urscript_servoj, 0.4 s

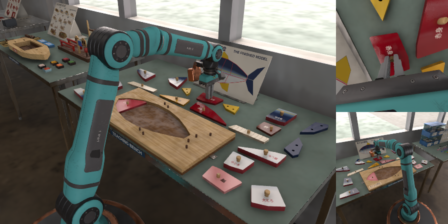R joints 12 17 93 0 70 -90, 796 -162 24, 0 0 -100, -98 21 0, 11. Base. Camera -371 -709 663, 72 49 -49, 55 -83 -3
servoj([0.2170, 0.2997, 1.6156, -0.0006, 1.2256, -1.5722])
rq_move(230)
set_base([0.000, 0.000, 0.0000])

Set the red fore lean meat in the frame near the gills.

servoj([0.2165, 0.2883, 1.5796, -0.0003, 1.2739, -1.5674])
rq_move(255)
set_base([0.000, 0.000, 0.0001])
